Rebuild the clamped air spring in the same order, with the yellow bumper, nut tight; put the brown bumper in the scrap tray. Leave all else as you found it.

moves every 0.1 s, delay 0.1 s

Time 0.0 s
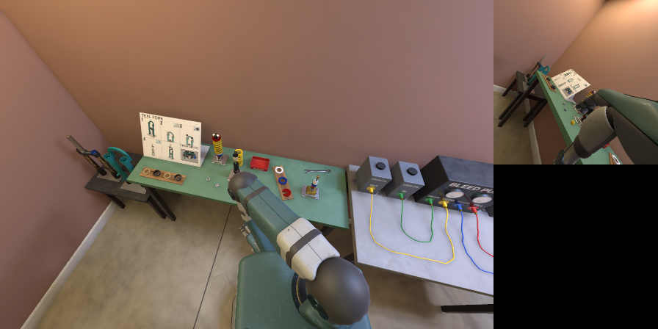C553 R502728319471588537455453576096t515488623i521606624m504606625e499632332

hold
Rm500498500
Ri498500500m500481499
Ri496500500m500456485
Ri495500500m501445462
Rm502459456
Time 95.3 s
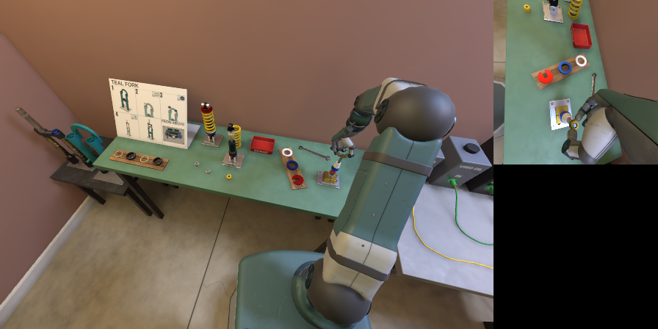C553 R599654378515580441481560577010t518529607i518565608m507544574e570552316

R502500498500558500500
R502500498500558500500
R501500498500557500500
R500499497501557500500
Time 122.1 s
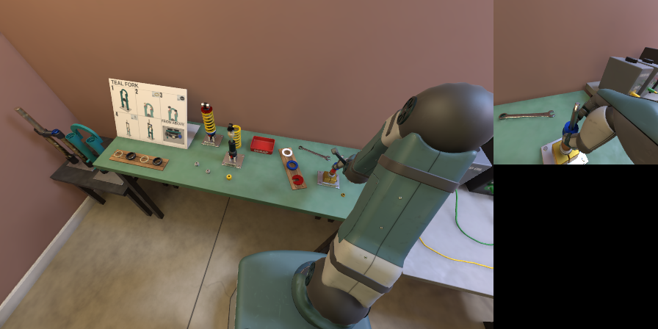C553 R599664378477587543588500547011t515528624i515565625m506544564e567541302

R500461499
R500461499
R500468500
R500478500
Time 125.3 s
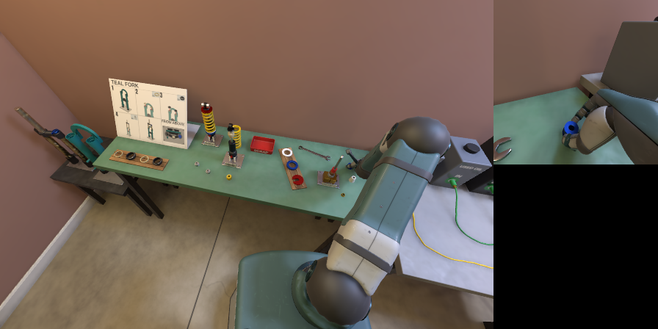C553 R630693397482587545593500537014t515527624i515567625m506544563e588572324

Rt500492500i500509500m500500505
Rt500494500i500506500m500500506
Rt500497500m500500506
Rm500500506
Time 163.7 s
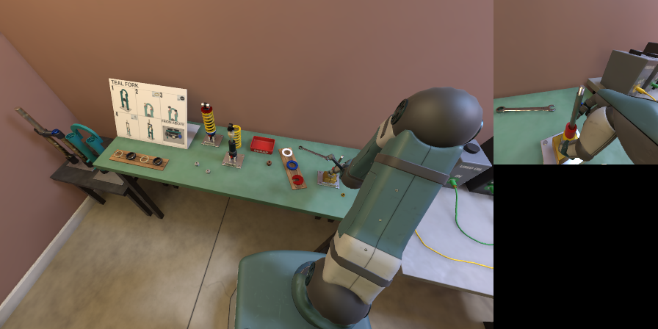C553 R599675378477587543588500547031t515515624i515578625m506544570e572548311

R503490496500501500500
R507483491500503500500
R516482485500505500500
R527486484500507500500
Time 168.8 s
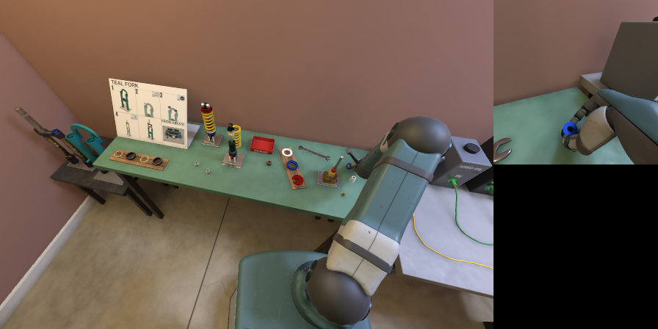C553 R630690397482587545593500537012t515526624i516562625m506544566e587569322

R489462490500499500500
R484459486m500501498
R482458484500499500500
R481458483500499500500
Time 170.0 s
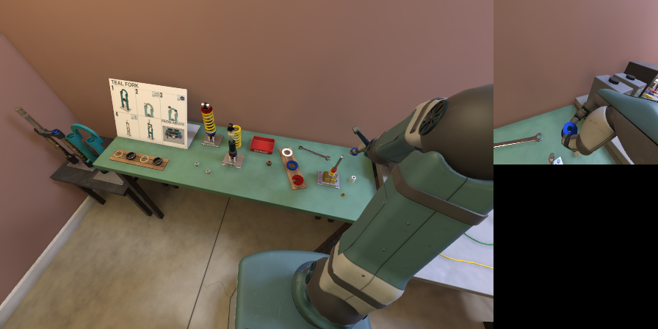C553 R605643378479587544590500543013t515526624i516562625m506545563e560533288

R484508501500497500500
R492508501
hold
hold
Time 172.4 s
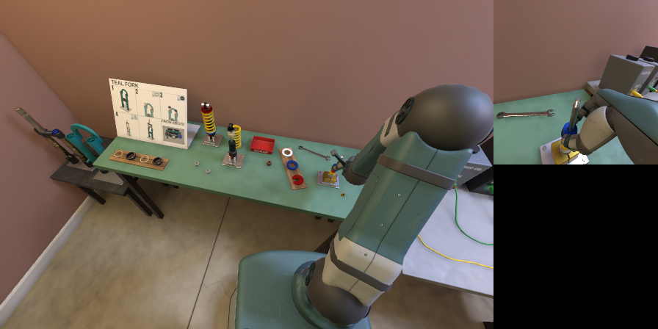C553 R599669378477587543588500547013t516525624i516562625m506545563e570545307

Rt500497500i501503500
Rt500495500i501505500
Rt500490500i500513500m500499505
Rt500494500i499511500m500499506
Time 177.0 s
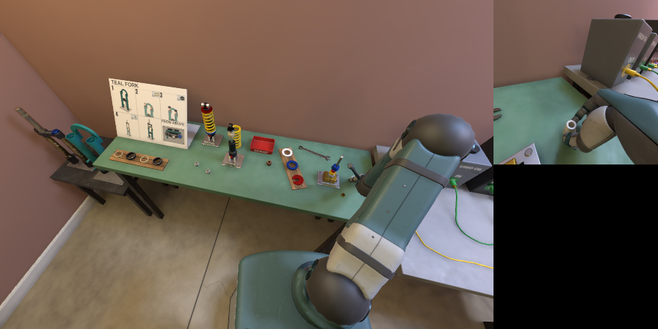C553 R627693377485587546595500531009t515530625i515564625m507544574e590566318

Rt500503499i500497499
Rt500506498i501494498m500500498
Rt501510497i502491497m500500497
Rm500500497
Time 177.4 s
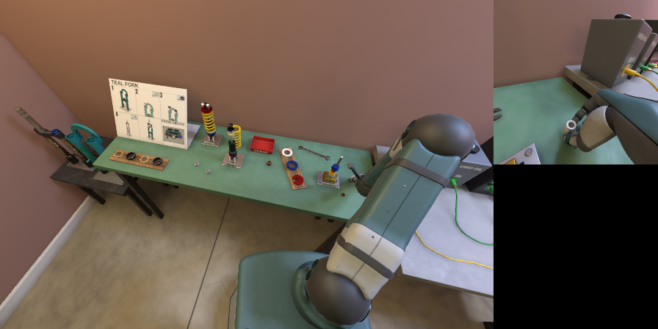C553 R627693377485587546595500531007t515531624i516563625m507544572e590566318

Rt500510497i501490497m500500497
Rm500500497
Rm500500497
Rt501510497m500500497
R500498500
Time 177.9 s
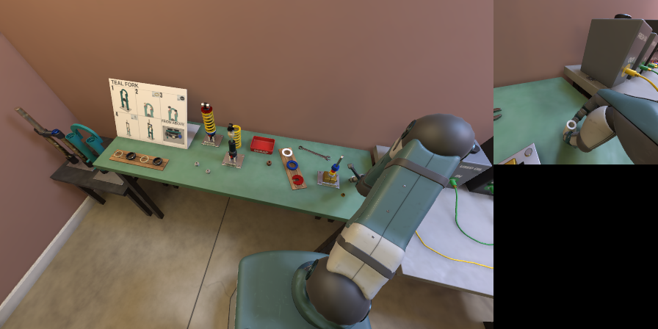C553 R627693377485587546595500531007t515531624i515563625m507544568e590566318

R500489500m500500497
R499477500
R494464500500499500500m500500497
R489455500500498500500
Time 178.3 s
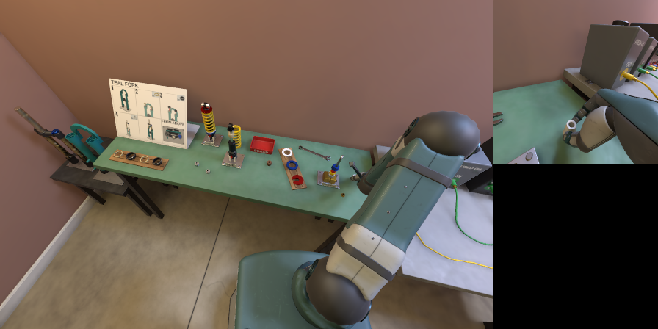C553 R626686377485587546595500531007t515532624i515563625m507544565e586558313

R485450501500497500500
R483448501500497500500
R483449501500497500500
R482449501500497500500
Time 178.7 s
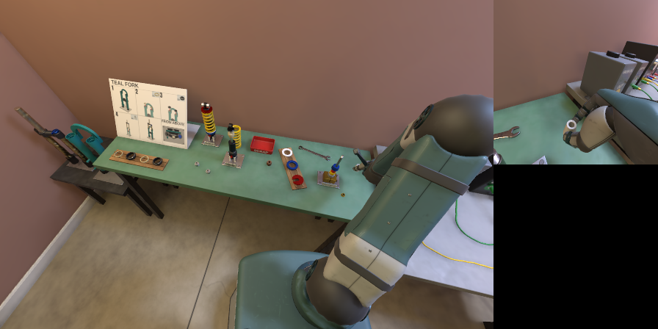C553 R620664377483587546594500534007t515532624i515563625m507544563e574543302

R480451502500496500500
R476454502500496500500
R466468502500494501500
R460485503500492500500
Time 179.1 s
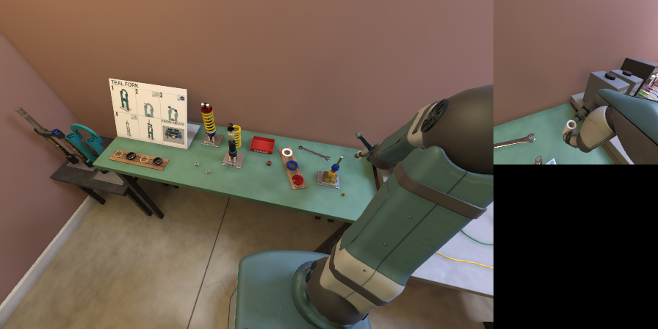C553 R611644377481587545592499540007t515532624i515563625m507544563e562534289

R467501503500493500500
R479509502500496501500
R490508502
hold
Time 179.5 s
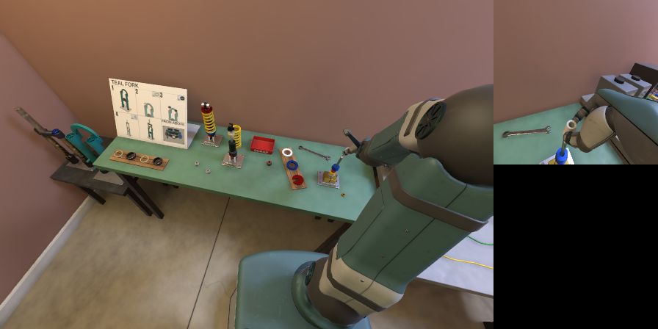C553 R599645378477587543588500547007t515532624i515563625m507544563e560533289

hold
hold
hold
R500505500
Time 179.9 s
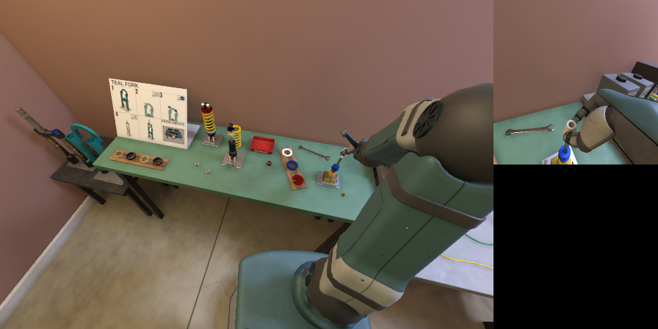C553 R599645378477587543588500547007t515532624i515563625m507544563e560533289

R500510499
R500513499
R500514499
R500517500
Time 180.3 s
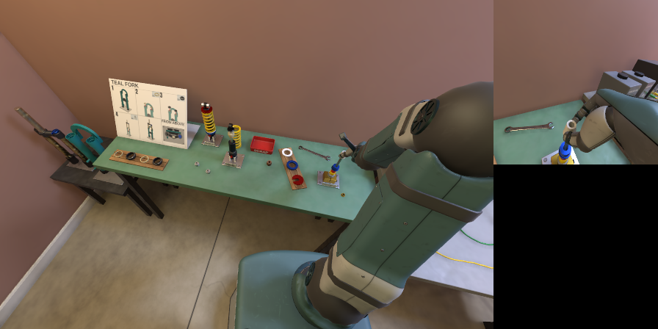C553 R599650378477587543588500547007t515532624i515563625m507544563e561535292

R500521500
R500526500
R500529500
R500524500
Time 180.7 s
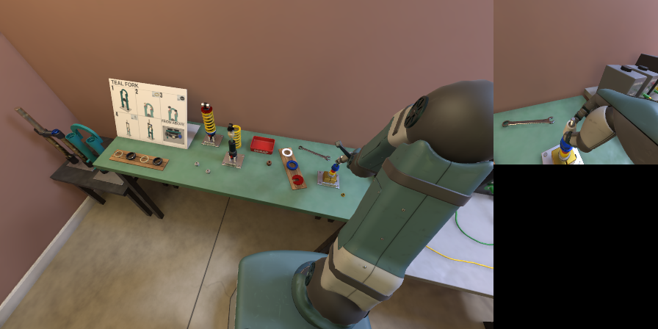C553 R599661378477587543588500547007t515532624i515563625m507544563e566540301

R500516500
R500507500
R500502500
hold
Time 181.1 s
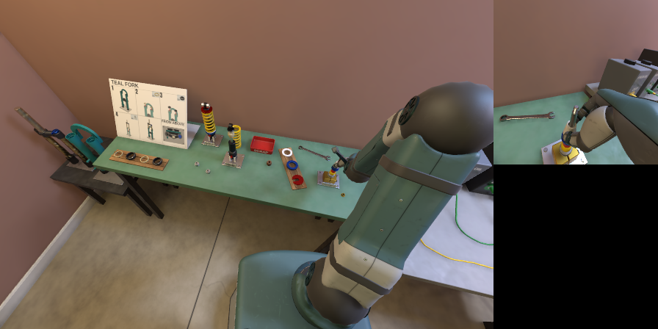C553 R599665378477587543588500547007t515532624i515563625m507544563e568542304

hold
Rt500505499i501495499
Rt499500500i500499500
Rt500498500i500502500
Rt500496500i500504500
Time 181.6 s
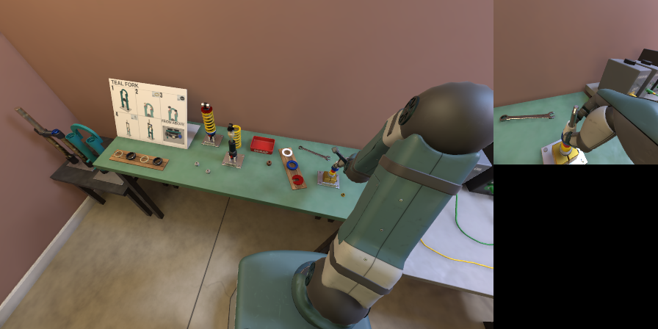C553 R599665378477587543588500547009t515530624i515564625m507544563e568542304

Rt500491500i500509500m500500502
Rt500491500m500500506
Rt500494500i500505500
Rm499500506
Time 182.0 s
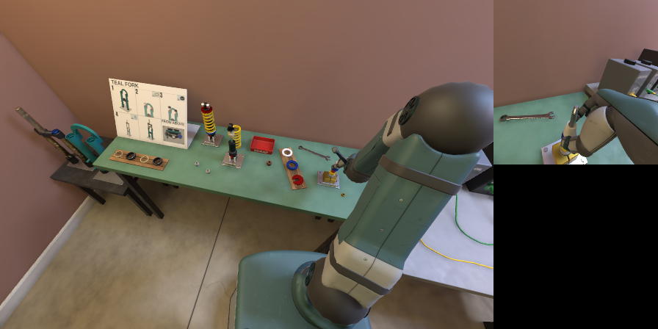C553 R599665378477587543588500547022t515521624i515572625m507544568e568542304

Rm499500505
Rm500499504
R502496498m500500502
R504488494500501500500m500500502
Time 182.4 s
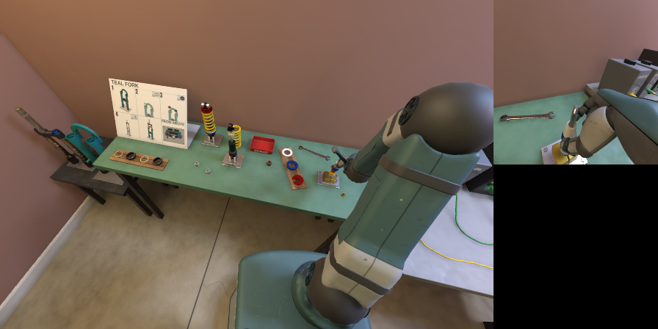C553 R599664378477587543588500547023t515521624i515573625m506543573e568542303

R505482491500502500500
R504482491m500500501
R503488494500501500500
R502495497
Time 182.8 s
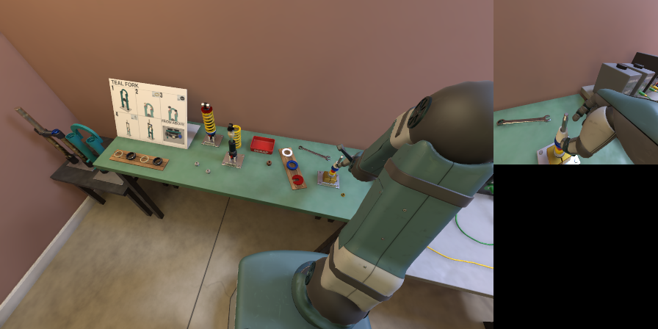C553 R601658374478587544589500545023t515521624i515573625m506543574e565538297

hold
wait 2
Rt501499500i500502500
Rt500492502i499510502
Rt500481502i500517502
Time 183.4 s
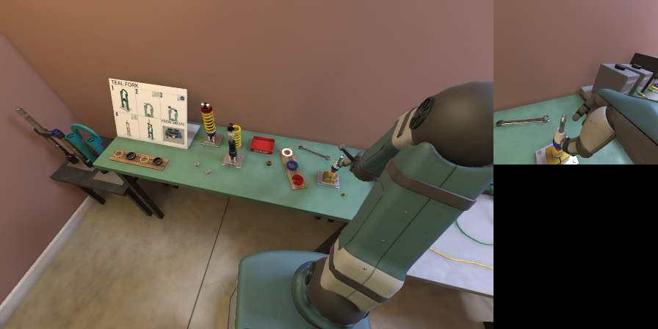C553 R601657374478587544589500545027t515518625i515577626m506543574e565538296

Rt500476500i500526499
Rt501476497i501522497
Rt500484497
hold
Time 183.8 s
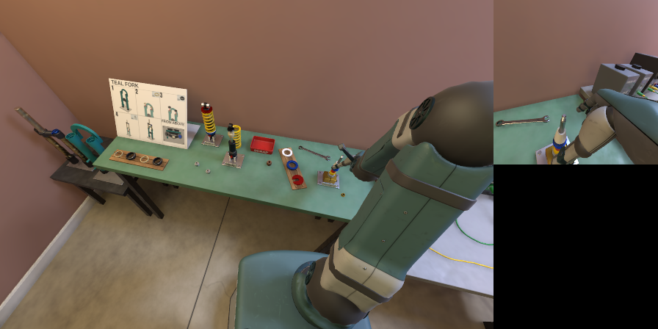C553 R601657374478587544589500545068t515491624i515604624m506543574e565538296

hold
hold
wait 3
R501504498499499499500t500515501i499485501
R503508496497497497500t500516501i499483499
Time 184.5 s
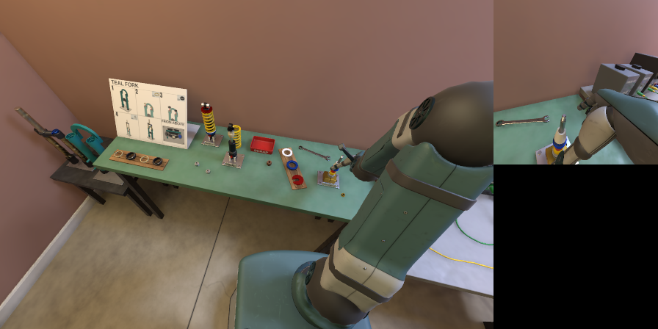C553 R601657374478587544589500545071t515488623i516604624m506543574e565538297

R504513495496495495500t500514498i500486495
R505516493495494494500t500510492i501486482
R506521491493493493500t501512485i501489485
R508523490492491492500t501510486i501490490
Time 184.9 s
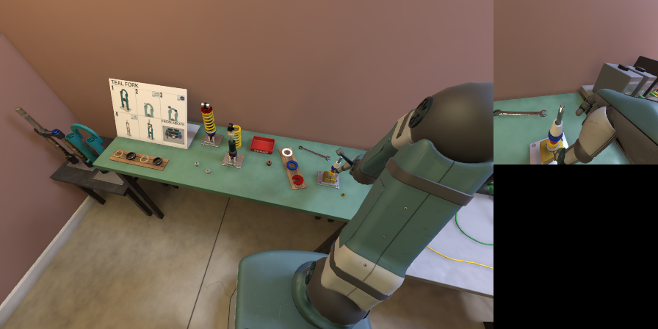C553 R603664371482591536585496552038t515508619i516579613m506543574e569540300

R508525489492490491500t501511490i501491498
R508526488492490491500t501511495i501494499
R508526488492490491500t500506498
R508526489492490492500t500499499i501496499m500500499
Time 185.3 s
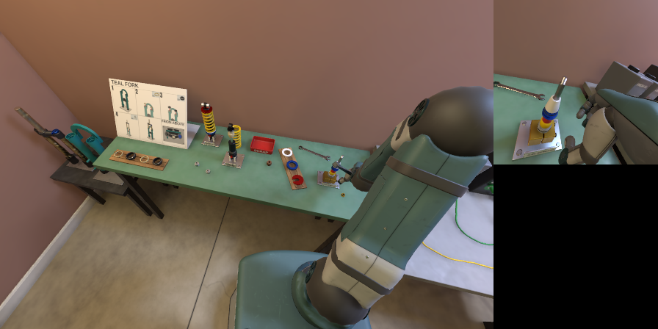C553 R606675366490597522576493564020t517522607i517570608m506543574e574546306

R507525489492490492500t500498500i500498500m500501500
R507523490493491492500t500501500m500500501
R507520491494492494500m500500501
R506517492495493495500t500501500i500499500m500499500
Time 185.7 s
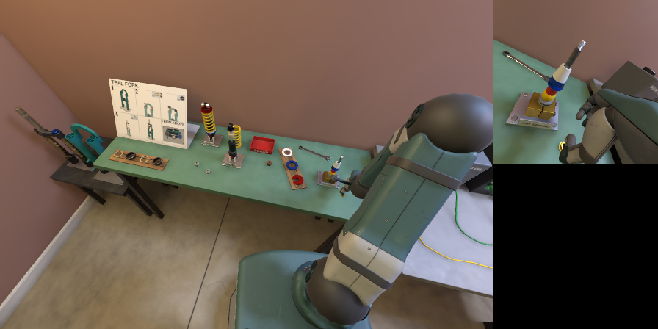C553 R609686361499599511565493575019t517522607i517568607m506544575e580552311

R504512494496495496500t500503499i500497499m500500498
R502508496497497498500t501502500i500501500m500500499
R501504498498498499500
Rm500500501
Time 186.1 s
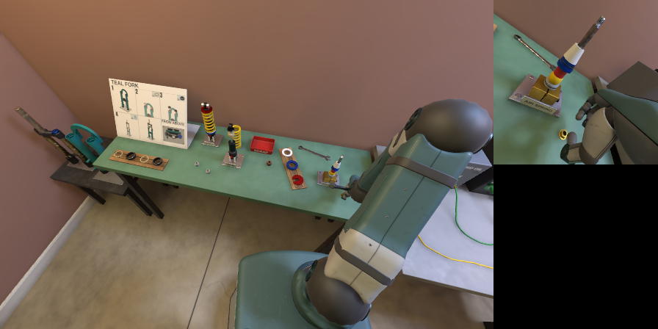C553 R611690359503600505560494580016t517525606i517567607m506543573e582554312

hold
hold
hold
R500510499
R500519499
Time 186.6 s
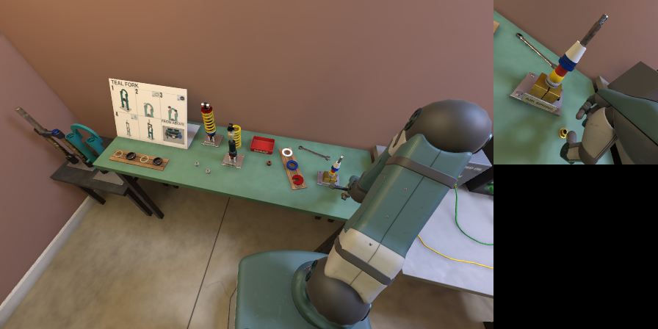C553 R611692358503600505559494580016t517525606i517569607m506543574e583556313

R500519500
R499514499
R499507499
R500502500
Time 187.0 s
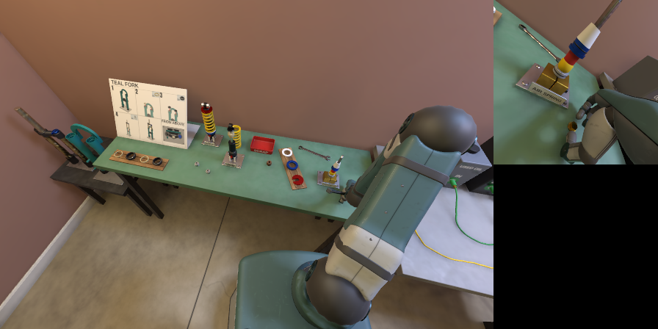C553 R611698358503600505559494580016t517525606i517569607m506543574e585561317

hold
hold
R500501500
hold
R500501500
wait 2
Rt500505500i500495500
R500500500
hold
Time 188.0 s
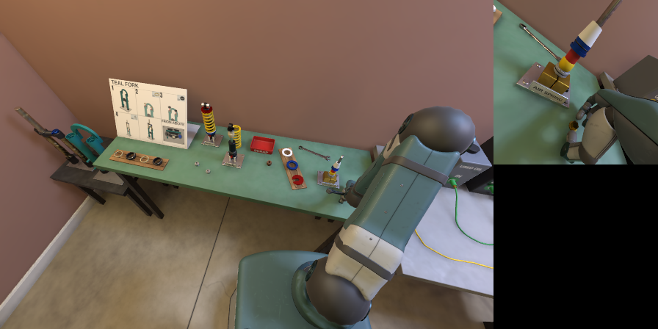C553 R611699358503600504559494580011t517529606i517565608m506543574e585561317

Ri500495500
Rt500501500
Rt500501500i500495500
Rt500503500i500495500
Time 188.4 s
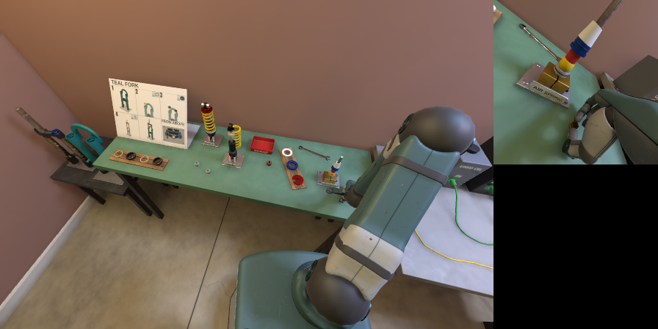C553 R611699358503600505559494580006t517531606i518561608m506543574e585561317

Rt500503500i500495500
Rt500499500i500499500
R500500500t501502499i501497498m500500499
Rt501504498i501496497m500500497
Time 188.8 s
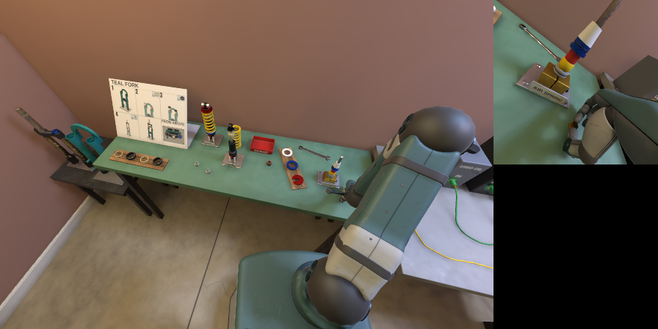C553 R611698358503600505559494580005t518531607i518559608m506543574e585561317

hold
Rt500505498i501495498m500500497
Rm500500497
Rm500500497
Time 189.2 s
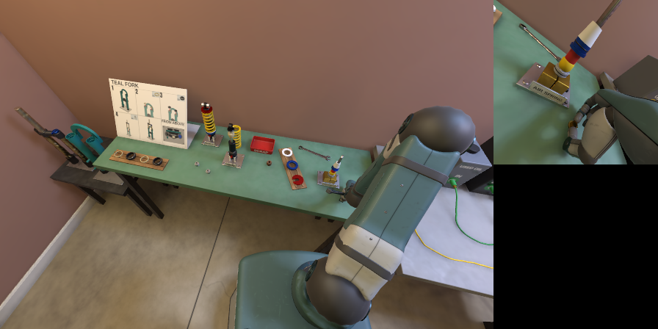C553 R611698358503600505559494580004t518532607i519559608m506544570e585561317

Rm500500497
hold
Rm500500497
hold
Rm500500497
hold
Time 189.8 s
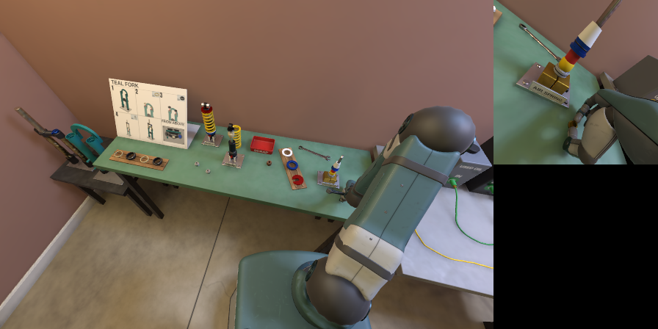C553 R611698358503600505559494580004t518532607i519559609m506544565e585561317

hold
R500494500t499504498m500501499
R500486500
R499473502
R497462504500499500500
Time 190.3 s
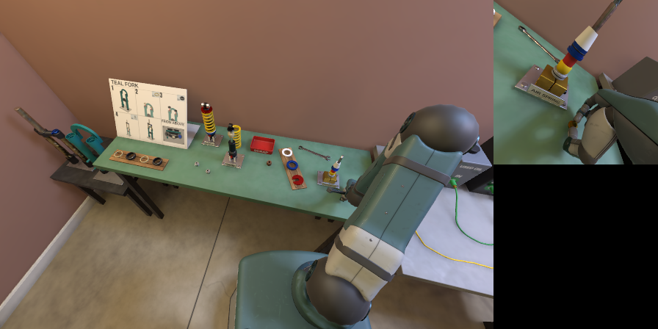C553 R611694358503600505559494580005t518533607i519559609m506544563e582556313

R495453508500498500500
R493449511500497500500
R492447513500497500500
R492447513500497500500
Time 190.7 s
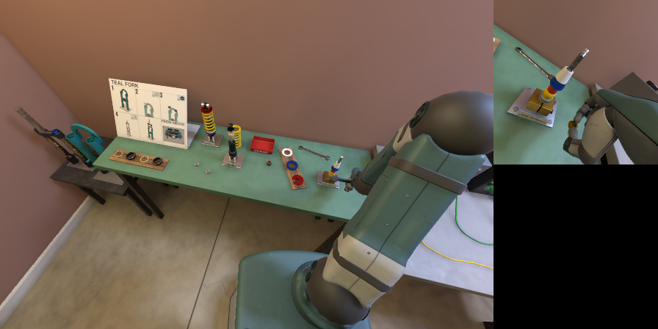C553 R609674362504600505556494582005t518533607i519559609m506545563e571542301

R492447513500497500500
R491450516500496500500
R486462525500494500500
R481478532500493500500
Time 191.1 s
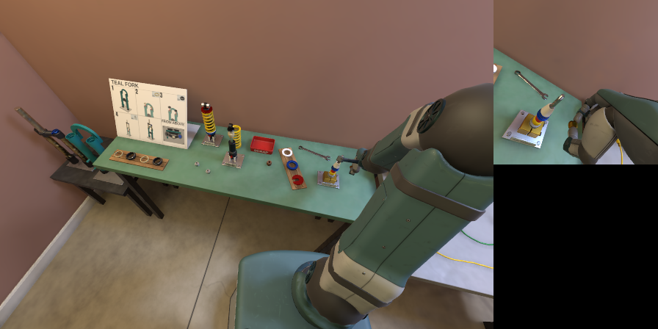C553 R605652369504600506552493585005t518533607i519559609m506545563e561534290

R484496528500494500500
R490508518500496500500
R494507508
R497503503
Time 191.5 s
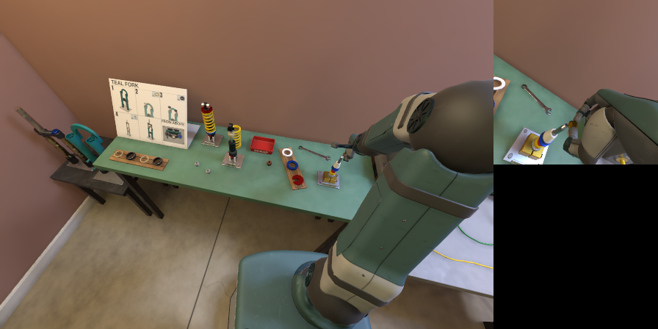C553 R600651378503600505545494589005t518533607i519559609m506545563e561536294

hold
hold
hold
R500503499
R499507499
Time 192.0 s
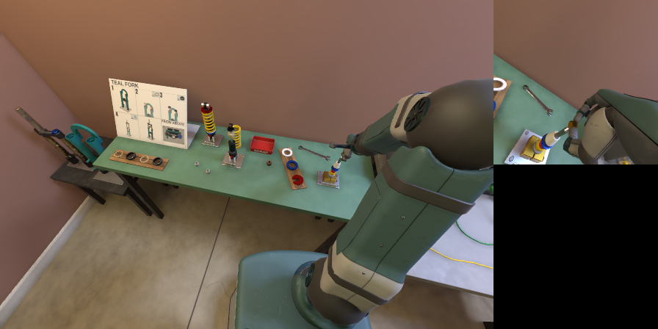C553 R599651379503600506545493589005t518533607i519559609m506545563e561536295

R499508500
R500507500
hold
R500505500
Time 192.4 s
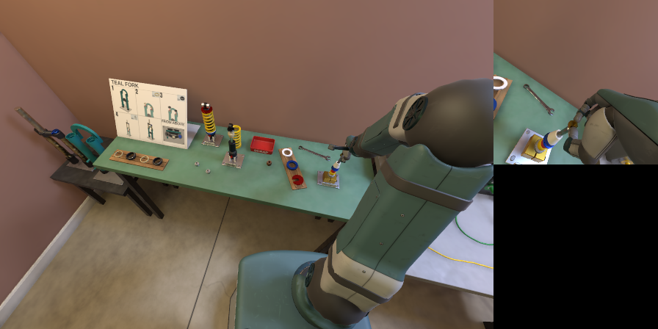C553 R599653379503600506545493589005t517533606i519559608m506545563e562537296

hold
hold
R500500501500500500500
hold
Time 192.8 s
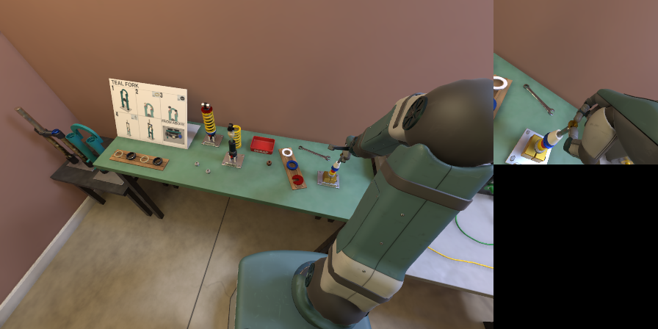C553 R599653379503600506545493589005t517533606i519559608m506545563e562536296

hold
hold
R500500500
hold
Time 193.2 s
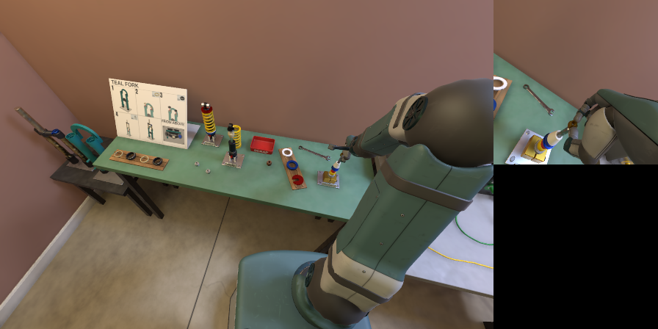C553 R599653379503600506545493589004t517533607i519559609m506545563e562536296

hold
hold
hold
R500502500t500502499i500497498
R500504499t500500499i500499500
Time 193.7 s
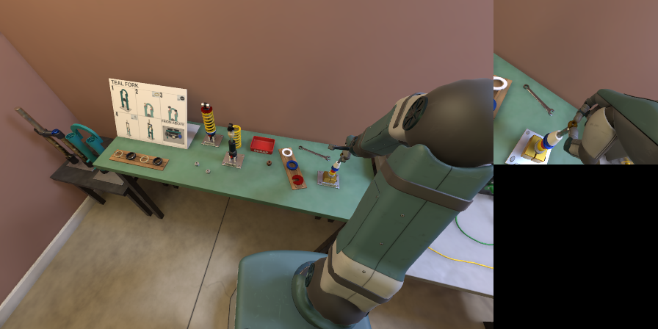C553 R599653379503600506545493589004t517533607i519559609m506545563e562536296

R500505499499500500500t500497501i500502500
Rt500495501i500504500
Ri500505500
R500500499t500498500i499505500m500499503
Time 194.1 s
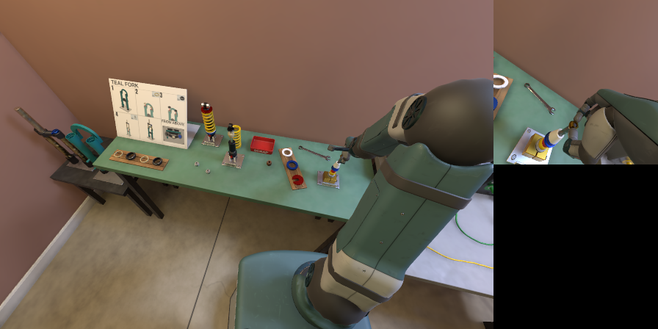C553 R599654378503600506545494589009t517529607i518562608m506545563e562537296

Rt500500499i499502499m500500506
Rm500499507
Rm500500506
Rm500500505
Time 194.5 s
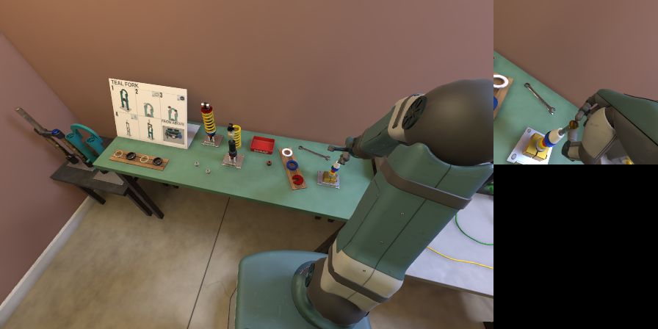C553 R599654378503600506545494589011t517528606i517565608m506544570e562537296

R500496501499498499500
R500490501497495497500
R499489501493487493500m500500501
R497494502486476487500
